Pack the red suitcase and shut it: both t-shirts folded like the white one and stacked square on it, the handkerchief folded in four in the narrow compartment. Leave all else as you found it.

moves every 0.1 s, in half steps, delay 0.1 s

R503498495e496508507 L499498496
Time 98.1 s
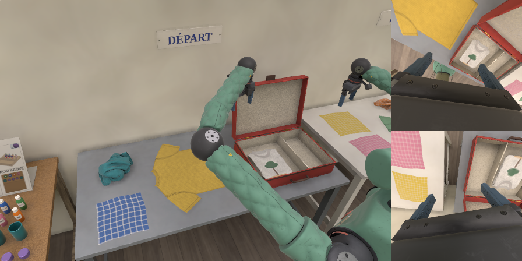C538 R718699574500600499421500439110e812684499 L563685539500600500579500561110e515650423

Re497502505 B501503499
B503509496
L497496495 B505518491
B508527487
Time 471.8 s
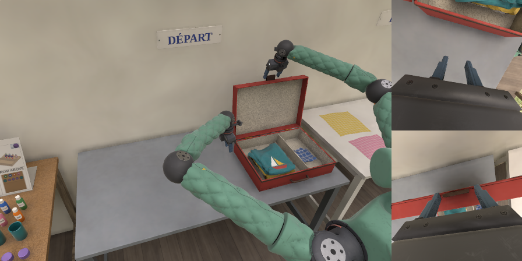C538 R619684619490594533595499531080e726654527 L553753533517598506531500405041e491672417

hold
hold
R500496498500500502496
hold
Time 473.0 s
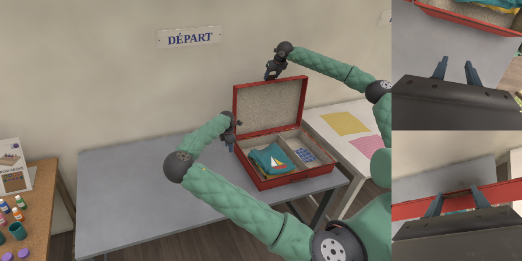C538 R618685620489594532595500531064e726655527 L553752533517598506531500405041e491672417

hold
R503496497500500500496
hold
R503496497500500500496
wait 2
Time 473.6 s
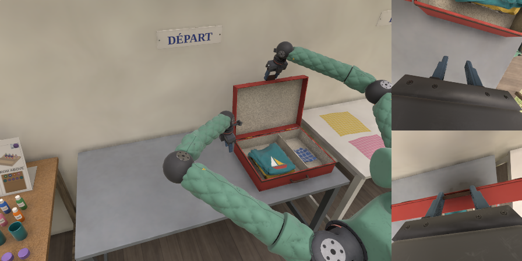C538 R618686620489594533595500531060e726655527 L553753533517598506531500405041e491672417

R504494493
R506492483
R509490469
R514486458
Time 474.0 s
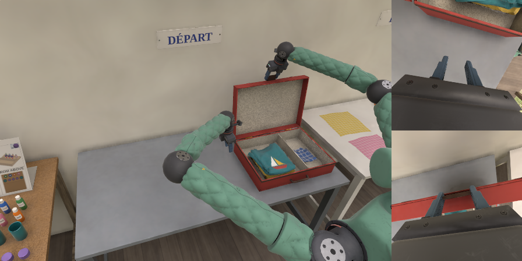C538 R619685618489594533595500531060e728655527 L553753533517598506531500405041e491671417

R516486448496500499500
R520486443
R521488437496500499500
R522490433
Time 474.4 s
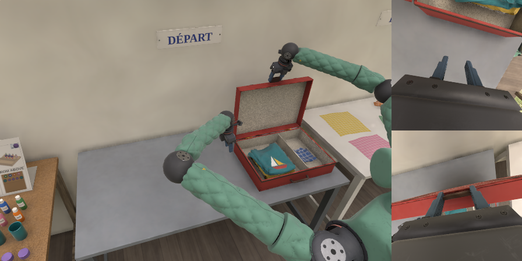C538 R622683607489594533595500531060e736653525 L553752533517598506531500405041e491671417

R520492433496500499500e520496494
R521494431e520492493
R521498431496500499500e519500496
R521500431496500499500
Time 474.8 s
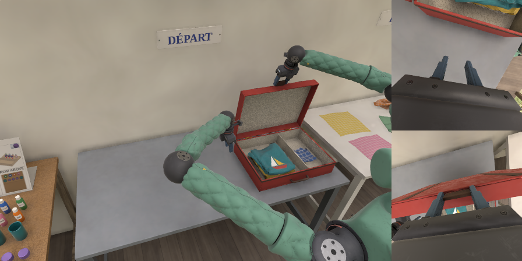C538 R627682593490594532595500531060e745651522 L553752533517598506531500405041e491672417

R520502433
R520506433
R520508433496500499500
R520512433
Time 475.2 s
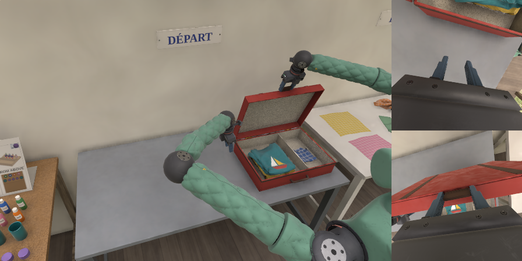C538 R632684577490595530595500530060e756651519 L553752533517598506531500405041e491672417

R520514435e517506496
R520516433e517504496
R519520437497500497500
R519522437
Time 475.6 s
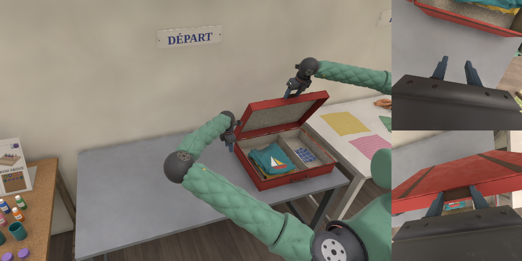C538 R636687566490595530595500531060e762651517 L553752533517598506531500405041e491672417

R519524437
R519526439496500499500
R518528443
R515528446e506508499
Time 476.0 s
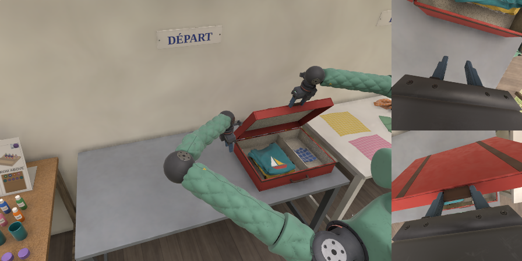C538 R640693553491595528595500531060e768654516 L553752533517598506531500405041e491672417

R514526452
R511522462497500497500
R506512477
hold
